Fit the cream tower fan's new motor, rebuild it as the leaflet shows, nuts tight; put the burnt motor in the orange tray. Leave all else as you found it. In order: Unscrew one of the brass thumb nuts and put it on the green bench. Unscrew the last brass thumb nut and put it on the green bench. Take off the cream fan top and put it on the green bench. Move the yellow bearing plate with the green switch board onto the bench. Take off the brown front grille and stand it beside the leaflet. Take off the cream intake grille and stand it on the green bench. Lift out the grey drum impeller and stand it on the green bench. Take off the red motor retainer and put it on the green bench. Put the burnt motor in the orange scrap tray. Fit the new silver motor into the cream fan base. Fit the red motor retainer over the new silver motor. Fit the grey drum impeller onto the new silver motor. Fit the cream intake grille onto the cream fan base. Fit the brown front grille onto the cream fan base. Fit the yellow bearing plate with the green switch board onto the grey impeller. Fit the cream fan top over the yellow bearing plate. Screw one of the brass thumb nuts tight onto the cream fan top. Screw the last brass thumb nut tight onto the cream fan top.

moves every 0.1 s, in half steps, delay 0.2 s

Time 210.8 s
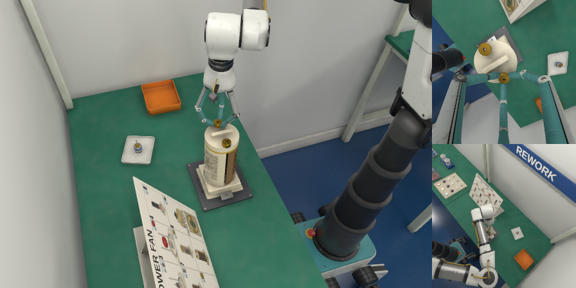C551 R503685416500600500419500559019t500484698i514509699m486507699e535613502

R503496497500364500500t500513496i481487492m520492493
R504496499500366500500t500511497i484488494m518493494
R504496499500366500500t500510497i486490494m516494494
R504496499500366500500e502488507
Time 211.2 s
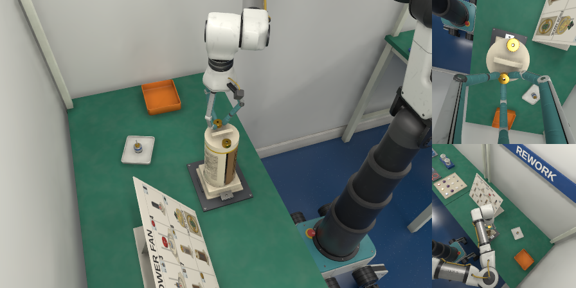C551 R503685416500600500401500484019t500484698i513509699m486507699e535611502

R503496497500364500500t500509497i486489494
R503496497500364500500
R503496499500364500500e500484506
R504496499499366502500m516494495
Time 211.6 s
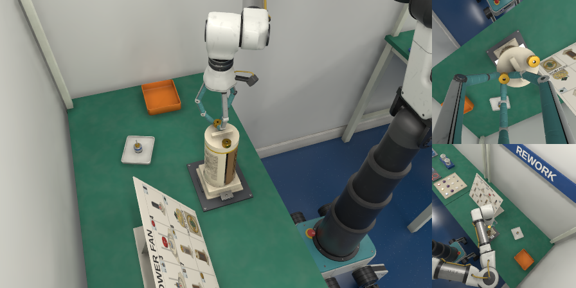C551 R503685416500600500449500414019t500484698i513509699m486507699e534609503

R504496499499366502500t500511497i484489493m518493494
R504496499499366502500t500510497i485490494m515494495
R503496499502364501500
R503496499502364501500e499488502
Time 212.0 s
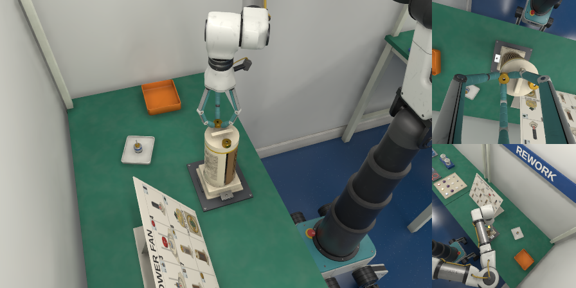C551 R503685416500600499515499401019t500484698i513508699m486507699e534607503

R503496497502364501500i486489494m516494494
R503496499500366500500t500511497i484488493m518493494
R503496499500366500500t500513496i482487492m520492493
R503496499500366500500t500510497i485490494m515495495e501488504
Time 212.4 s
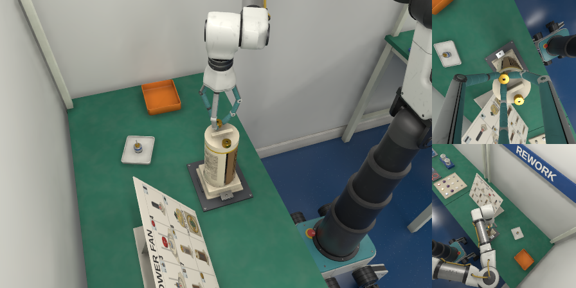C551 R503685416500600500586500449019t500484699i514508699m486507699e534606503

R503496499499364502500
R503496499499364502500
R503496499500364500500t500511497i483488493m517493494
R503496499500366500500t500513496i481487492m519492493
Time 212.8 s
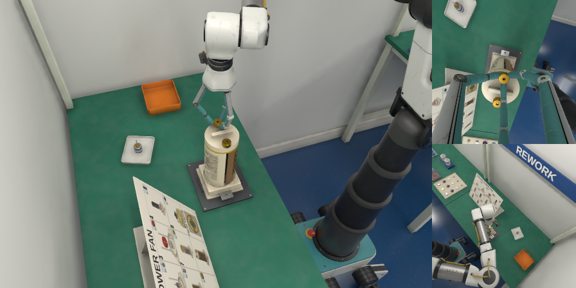C551 R503685416501600500599499515019t500484699i514508699m486507699e533604502

R503496499500366500500t500510498i485489494m515495495e499486502
R503496499499372502500
R503496499499408502500t500511497i483488493m517493494
R503498499500450500500t500510497i485489494m515494495
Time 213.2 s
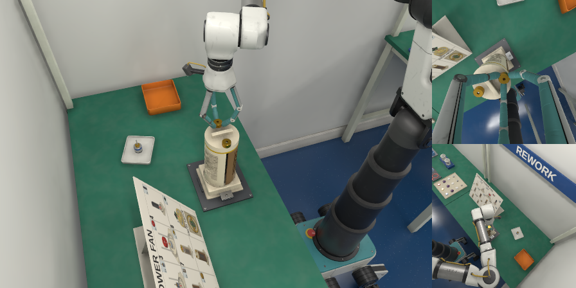C551 R503685416501600500552499586019t500484699i514508699m486507699e533602502

hold
hold
hold
hold
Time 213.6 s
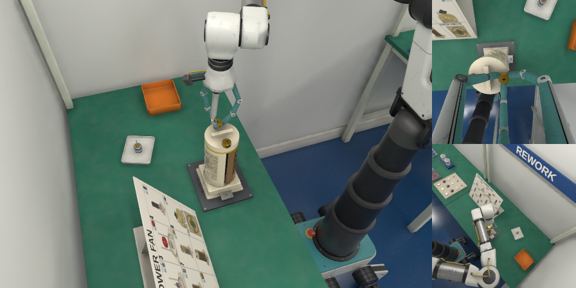C551 R503685416501600500523500597019t500484699i514508699m486507699e533602502

R503496497500506500500t500505498i492495497m508497497
R503496497500518500500t500501500i500500501m500500501
R503498499500554500500t500499500i501500500m499500500
R503498499500592500500t500498500i501500500m499500500
R504498499500620500500t500497500i501501499m498500499
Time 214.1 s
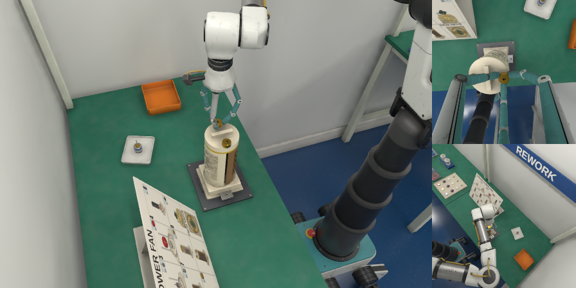C551 R503684416501600500529500596022t500483699i515509700m485508700e533602502

R504498499500632500500t500497500i502502499m498501499
R503496499502636501500m497502500e504504506
R503498499502636501500i502501500
R503496497502636501500t500499500
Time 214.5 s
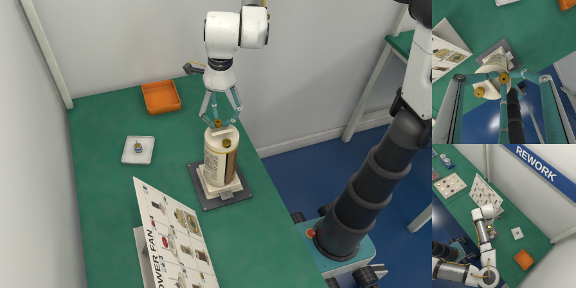C551 R503684416501600499582500557027t500479699i517510699m483509699e534604503

R503498497500636500500
R503498499500636500500e504506506
R503498499500638500500m499501500
R503498499500638500500m499501500
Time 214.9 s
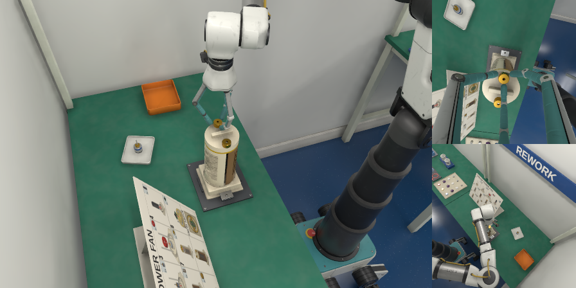C551 R503684416500600500598500482029t500478699i518511699m482510699e534605503

R505498498500636500500
R504498499500636500500
R503498499500636500500e504504506
R503498499500636500500
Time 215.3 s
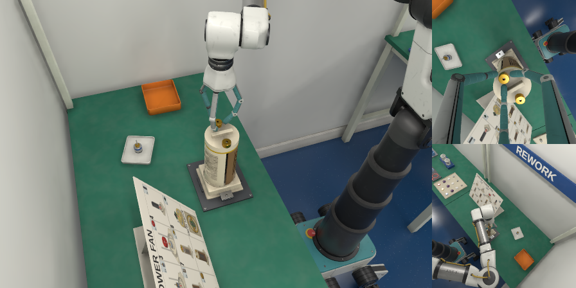C551 R503684416500600500556500417030t500478699i518511699m481511700e534607503

R501496496500636500500
R503496497500636500500
R503498499500638500500
R504498499500638500500
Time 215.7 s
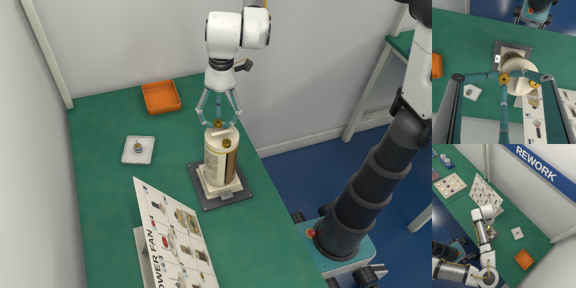C551 R503684416500600500480500402030t500478699i518511699m481511700e534608503

R503498499500636500500e503506503
R503498497500636500500
R503498497500636500500
R503498499500636500500
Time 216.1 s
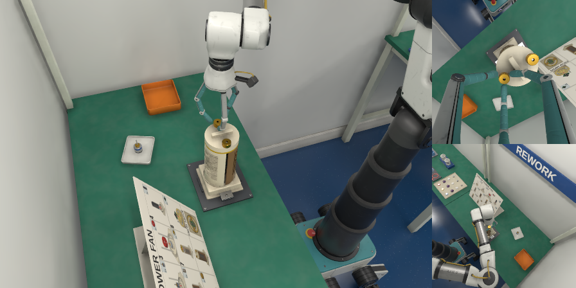C551 R503684416500600500416500445030t500478699i518510699m481511700e534610502

R503498499500636500500
R503498499500636500500e505508504
R503498499500638500500
R503498499500638500500
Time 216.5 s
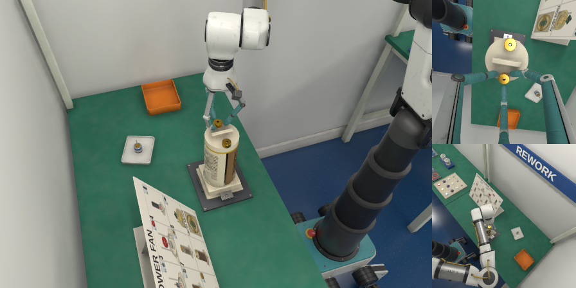C551 R503685416500600500401500512030t500478699i518511699m481511700e535612502

R503498499500636500500
R503496499500636500500e505508504
R503498499500628500500
R503496497502592501500
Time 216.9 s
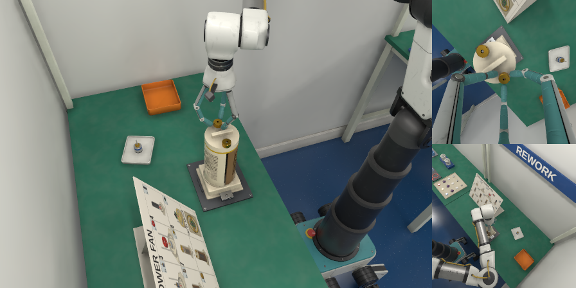C551 R503685416500600500439500579030t500478699i518511699m481511700e535614502

R503498497502550501500
hold
R503498499
hold
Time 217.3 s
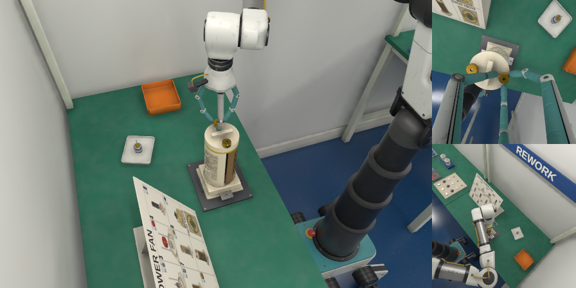C551 R503684416501600500493500600030t500478699i518511699m481511700e535615502

hold
R503498499500496500500t500504500i496498500m504497500
R503498499500492500500
R503498499500484500500t500504500i496498500m504498500
R503498499499472502500t500504500i496498500m505498500
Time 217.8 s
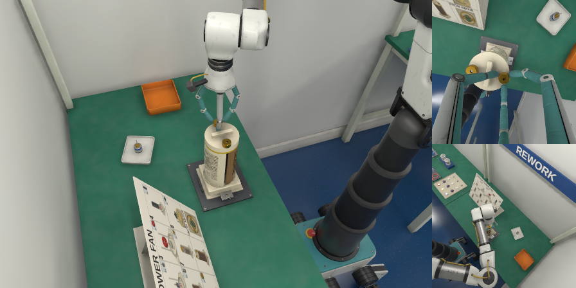C551 R503685416501600501494499600025t500481699i516509699m483509700e535615502

R504498499499438502500t500499500i501500500m501500500
R504498499500404500500t500505498i493495497m508496497
R503498499500380500500t500512496i485490494m516492494e499486504
R503496497500370500500t500517494i479487491m521489491
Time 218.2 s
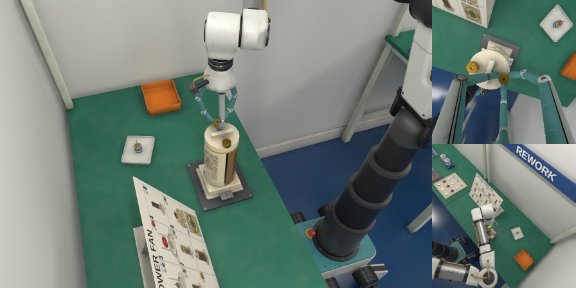C551 R503685416500600500471500596022t500482700i515509700m485508700e535614502

R503496497500366500500
R503496497500364500500i481487492
R503496499500364500500i481486492e500484506
R503496499500364500500
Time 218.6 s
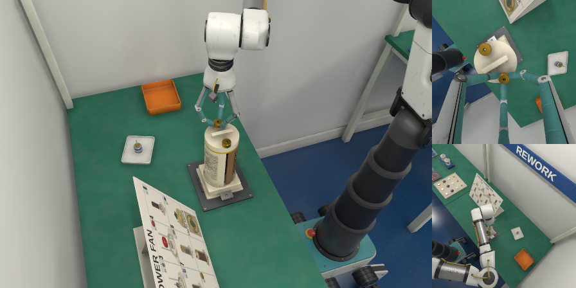C551 R503685416500600500419500559019t500484698i513509699m486507699e535613502

R503496499500366500500
R503496497500366500500
R503496497500366500500
R505496498500364500500e502486507
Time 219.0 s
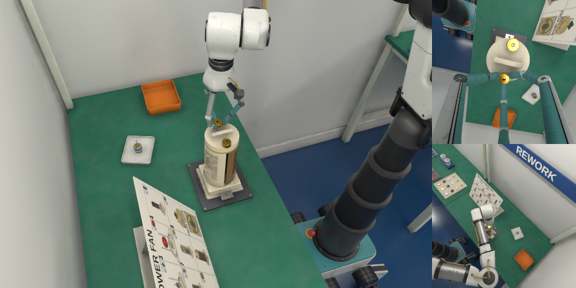C551 R503685416500600500401500484019t500484698i513509699m486507699e534611502

R504496499500364500500
R504496499500364500500i482485491m521490491
R503496499500366500500
R503496499500366500500
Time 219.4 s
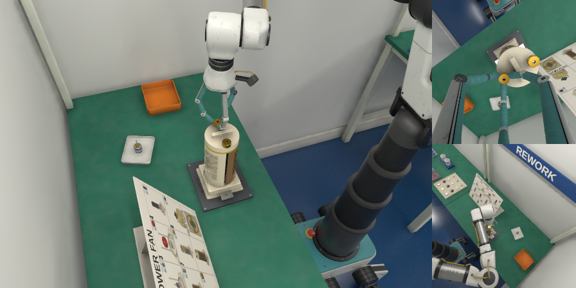C551 R503685416500600500441500419019t500484698i513509699m486507699e534609503

R503496499500366500500e501488504
R504496499499364502500
R504496499499364502500
R504496499499364502500
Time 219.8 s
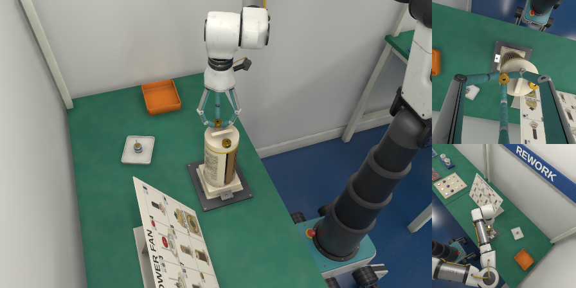C551 R503685416500600499515499401019t500484698i514508699m486507699e534608503

R504496499502364501500e497484501
R503496499502366501500
R503496497502366501500
R503496499500366500500
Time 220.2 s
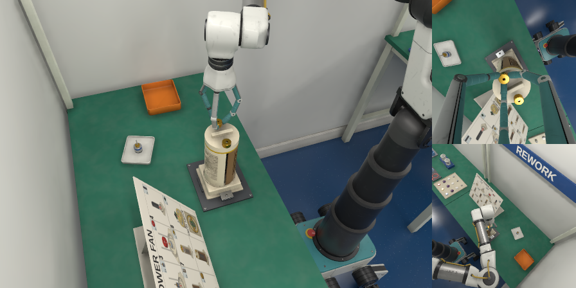C551 R503685416500600499581499441018t500484698i514508699m487508699e534606503

R504496499500364500500i480488491m518489492
R503496499500364500500
R503496499499364502500e501490503
R503498499499366502500
